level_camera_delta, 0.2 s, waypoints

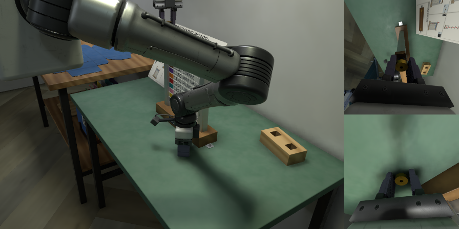R 45 604 822, 0 100 0, 10 0 100, 35. L -14 249 1099, 0 100 -1, 98 0 21, 27. Camera 1337, 0 50 87, 100 -1 0

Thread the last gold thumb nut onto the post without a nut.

R500500500500500500465 L500501500500500500473
